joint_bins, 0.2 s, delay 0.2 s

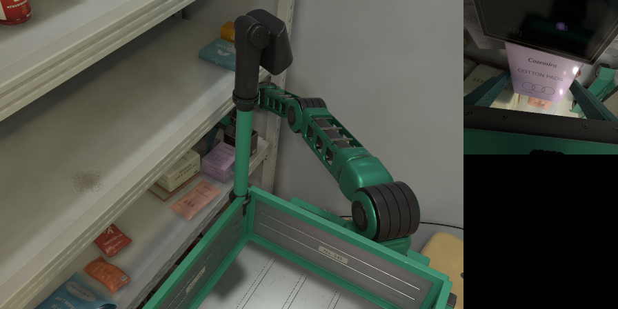R joints -46 93 7 30 -49 64 -88, 602 611 68, -50 13 -86, -5 -99 -12, 128. Camera -528 -120 1343, 63 38 -68, 53 -85 2

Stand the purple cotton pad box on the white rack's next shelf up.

123 133 126 120 139 134 125 255
